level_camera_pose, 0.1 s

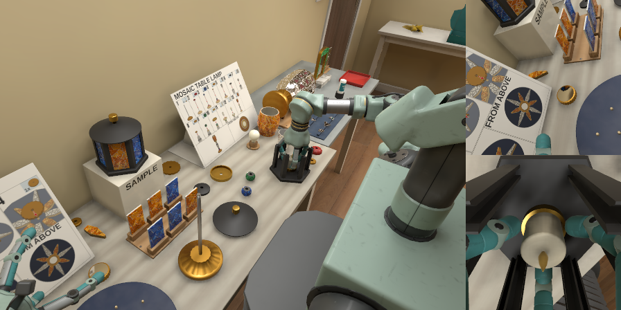R 253 715 921, -1 100 3, 82 2 -57, 46, tips 0 -31 146, 26 15 146, -26 15 146. L -303 529 326, 13 30 94, 99 2 -14, 142, tips 0 82 147, 71 -41 147, -71 -41 147. Base. Camera 767, 3 60 80, 100 -4 0
R563679480499600503582502443046t500500500i500500500m500500500 L424632331513530594599502486142t500500500i500500500m500500500 B500500500

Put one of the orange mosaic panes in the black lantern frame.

R563674480499600503582502443048i501501501m498501501
